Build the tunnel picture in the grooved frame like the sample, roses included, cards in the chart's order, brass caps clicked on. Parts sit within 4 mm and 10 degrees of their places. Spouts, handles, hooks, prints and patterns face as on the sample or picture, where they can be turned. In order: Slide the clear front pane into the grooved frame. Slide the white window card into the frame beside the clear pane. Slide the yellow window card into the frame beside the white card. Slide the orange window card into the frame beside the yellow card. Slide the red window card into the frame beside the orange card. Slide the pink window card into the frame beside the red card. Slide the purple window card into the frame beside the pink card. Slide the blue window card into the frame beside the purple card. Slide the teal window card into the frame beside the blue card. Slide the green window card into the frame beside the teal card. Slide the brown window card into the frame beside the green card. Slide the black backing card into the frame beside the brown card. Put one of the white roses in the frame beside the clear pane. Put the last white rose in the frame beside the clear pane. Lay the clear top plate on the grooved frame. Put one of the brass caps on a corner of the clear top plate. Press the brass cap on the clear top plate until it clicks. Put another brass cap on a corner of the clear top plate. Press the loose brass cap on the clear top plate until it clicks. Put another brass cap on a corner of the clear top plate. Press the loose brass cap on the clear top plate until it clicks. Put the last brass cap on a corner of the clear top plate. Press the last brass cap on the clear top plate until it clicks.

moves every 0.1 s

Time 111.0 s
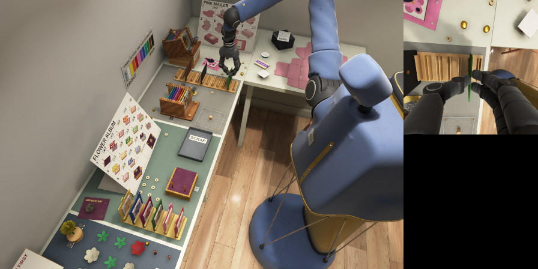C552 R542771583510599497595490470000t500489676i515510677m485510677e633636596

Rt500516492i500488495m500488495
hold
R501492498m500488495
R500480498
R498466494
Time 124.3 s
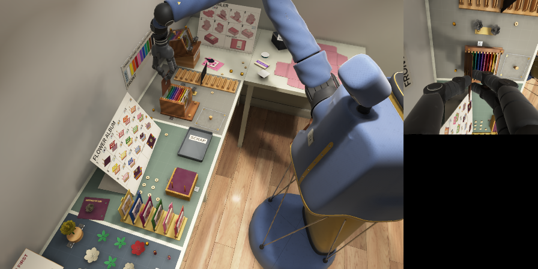C552 R456742542502600492595496470000t500491675i515510677m485510677e563630567

hold
R501499499
R501501500
R501503500500499499500
R502504500
R502504500500500500500
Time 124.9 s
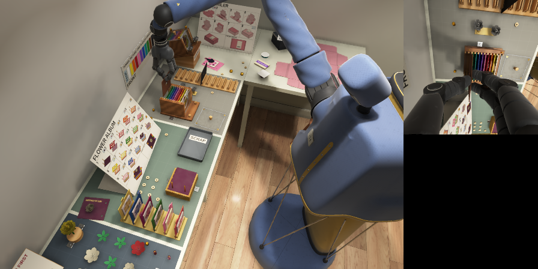C552 R456744542503600492595495470000t500491675i515510677m485510677e562631567

R502503501
R502503502
R502503501501500500500
R501504499502500500500
hold
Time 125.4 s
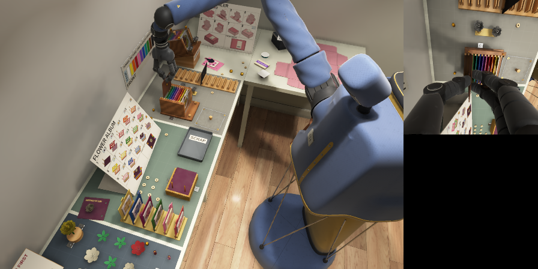C552 R456747543502600493595496470000t500491675i515510677m485509677e561632567

hold
hold
hold
R500505496503500499500t500514494i500487495
R499515493505500498500
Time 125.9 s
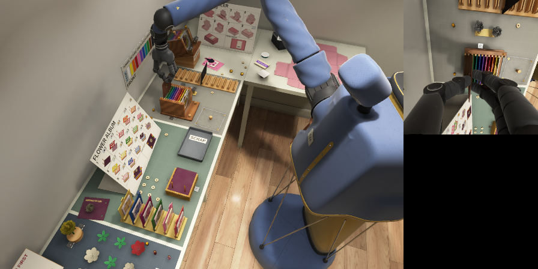C552 R456749542503600495595495470000t500490676i515509677m485509677e560631566

R499529493505500498500e480513495
R500538496
R501534499
R502521499
R502509498
